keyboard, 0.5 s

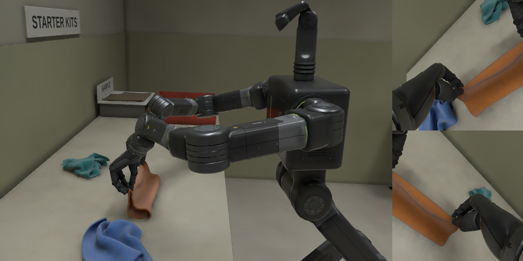R -192 505 1235, 14 99 1, -99 14 -8, 0, tips 15 40 125, 22 53 126, 4 53 126, -12 47 122, -27 49 109. L -199 506 1022, 13 99 -2, 98 -13 -13, 0, tips 16 -38 125, 22 -52 126, 6 -49 126, -13 -47 122, -28 -49 109. Base. Camera 602, 1 29 96, 100 -4 0

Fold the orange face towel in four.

R> a43 f40 w1 l5 middle 0 -1 0 L> a43 f39 w1 k1 l4
